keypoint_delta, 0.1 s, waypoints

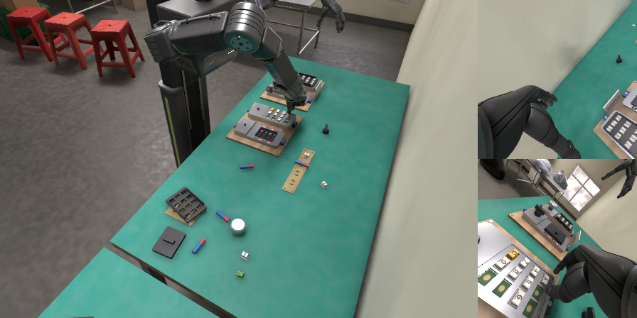R 212 699 950, 1 100 2, 49 -2 87, 12, tips 12 23 104, 13 57 105, 6 37 55, -8 36 48, -19 34 44. L 384 499 1268, 0 100 0, -79 0 62, 81, tips 13 10 103, 18 -89 104, 3 -90 105, -11 -90 102, -24 -88 86. Base. Camera 763, 0 72 70, 100 0 0

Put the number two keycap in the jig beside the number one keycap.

R510490450498500496502500504t500498500i499500500m500500505r500499503l500499503 L499500499501500501501500501 B500500500
